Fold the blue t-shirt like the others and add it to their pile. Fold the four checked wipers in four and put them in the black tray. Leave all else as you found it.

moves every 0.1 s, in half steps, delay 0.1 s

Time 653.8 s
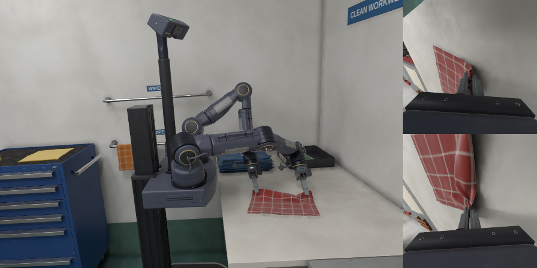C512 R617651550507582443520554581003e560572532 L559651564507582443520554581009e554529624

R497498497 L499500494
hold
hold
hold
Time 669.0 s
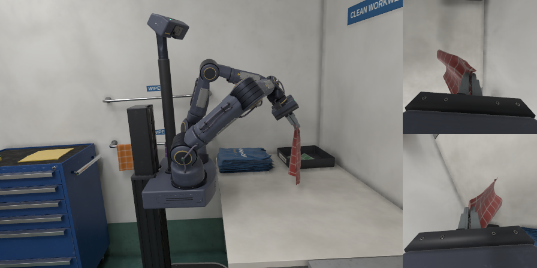C512 R608567558555583495421554528003e540521494 L616567589552584482582445482004e511497592

R531482558500502492500 L533482556500500492500
R534484559500500492500e528518561 L533484557500500492500
R534486559500500492500e527520563 L536486561498500492500
R536488561500502492500e524520570 L539488562498500492500
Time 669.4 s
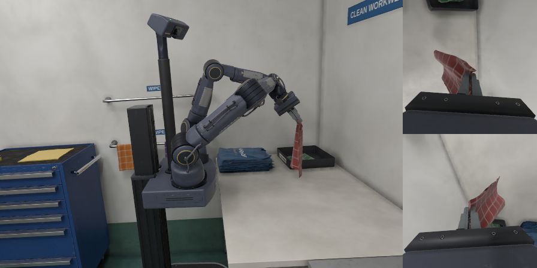C512 R614564569559581495424558529003e544522503 L623565600555582482579442481004e515498597

R537490565500502492500 L539492564500502492500
R528494551500502494500 L529494550
R510498524 L512496524499500496500
hold
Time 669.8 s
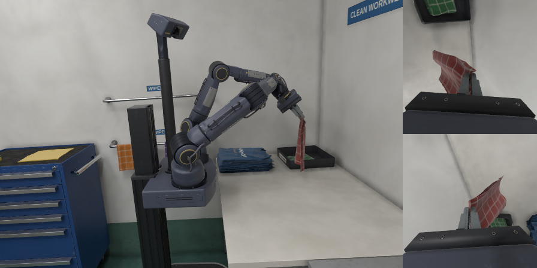C512 R623563583562578493427561530003e548526519 L631563614558579480577439481004e523500604

hold
hold
hold
R500498498
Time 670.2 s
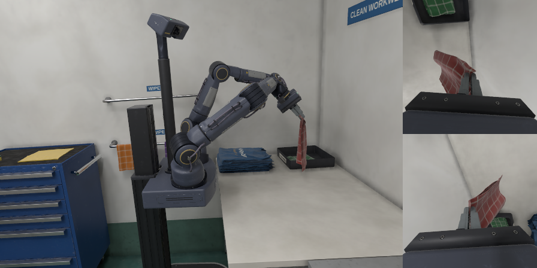C512 R622563583563578494427561530003e548526518 L631563613559578481576438481004e522500604

L499500496
hold
hold
hold
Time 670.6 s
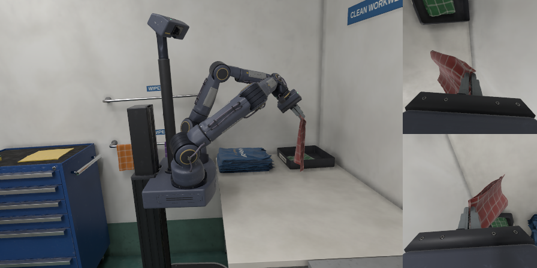C512 R623563582563578494427561530003e548526518 L631563613559578481576438481004e523500604

R498498499
hold
hold
hold
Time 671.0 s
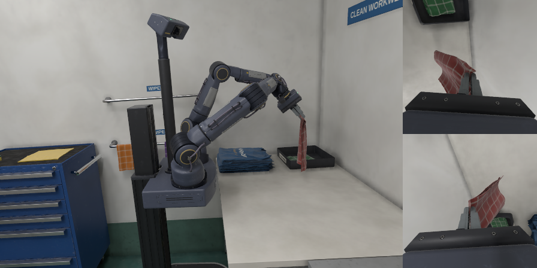C512 R623563582563578494427561530003e548526518 L631563613559578480576438481004e523500604

B501500501
B507499509
B517499523
B528499538
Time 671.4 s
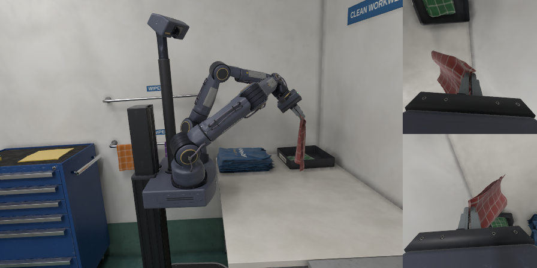C512 R624562585563577495427562529003e553526520 L632563616560578482576438482004e525500605

B538499551
B545498562
B549499568
L496496499500500500500 B551499570
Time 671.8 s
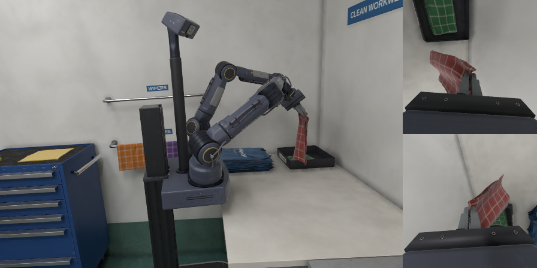C512 R637563609563578505423561517003e577527535 L640564641561578491578438495004e535500614

B552499571
B548499566
B543499558
B533499546
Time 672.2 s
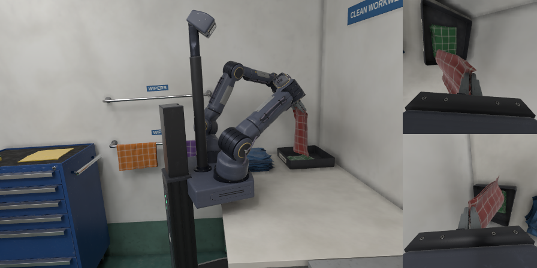C512 R645563642560578517421561501003e602526557 L642563674562579504578438511004e545500626

L495496495 B522499531
B511499515
hold
hold
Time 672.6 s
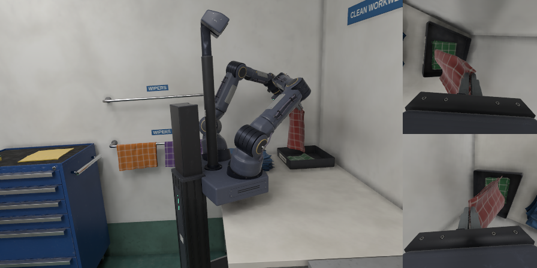C512 R646563656559578522421561494003e608526564 L641563687561578509577438517004e547499630

hold
hold
hold
hold
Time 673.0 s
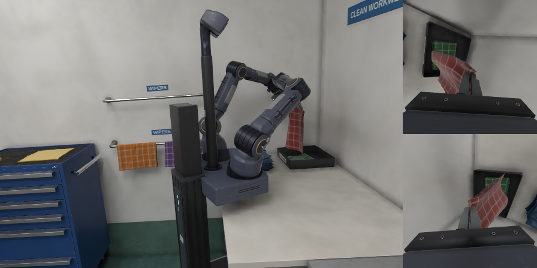C512 R647563655559578522421561495003e608526564 L641563687561579509577438517004e548500630

hold
hold
hold
hold
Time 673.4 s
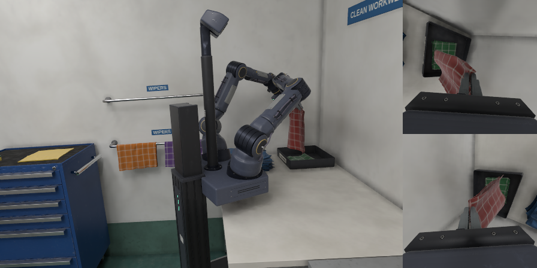C512 R647563655559578522421561495003e608526564 L641563687561579509577438517004e548500630

hold
hold
hold
hold
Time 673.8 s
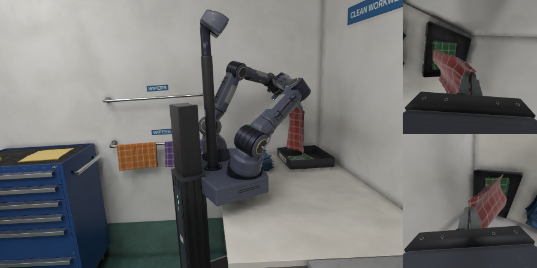C512 R647563655559578522421561495003e608526564 L641563687561579509577438517004e548500630

hold
hold
hold
hold
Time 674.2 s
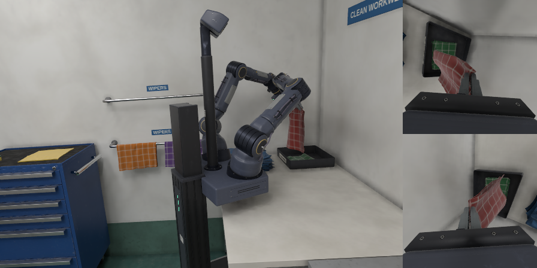C512 R647563655559578522421561495003e608526564 L641563687561579509577438517004e548500630

hold
hold
R490510517502504500500 L498510517501504498500
R484524533503508497500 L497522538503508497500
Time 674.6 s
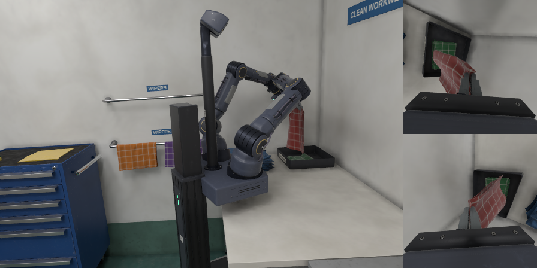C512 R646564656559578522421561496003e608527566 L641564687562578508577438515004e548500631

R483532539503510497500 L497530544503510497500
R488534532503512497500 L499532535503512497500
R493536520503510497500 L499534521503510497500
R495538512503508495500 L501538512503508495500
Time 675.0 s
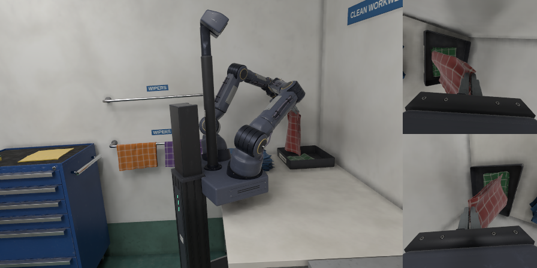C512 R644571664562576519422563504003e605531574 L641571696564577505577436508004e550503639

R499542504501508496500 L503542505503506495500
R502546501501506496500e507526513 L507546502501506496500
R506546499501504496500 L512544499500504494500
R512540497500504494500 L516540500500502494500
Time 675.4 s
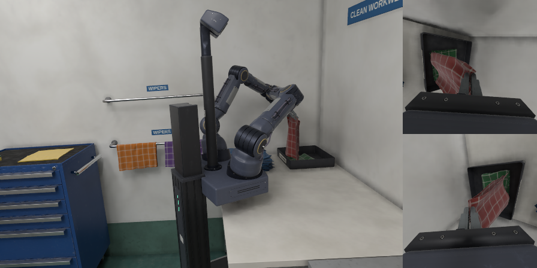C512 R644580665565574517424565507003e605534577 L642580697566575503575434504004e552505643

R520536497500502494500 L524534498500500494500
R528534497500502494500 L532532496500500492500
R538530496500502494500 L538530496500500492500
R541528498500502494500 L539528498500500494500
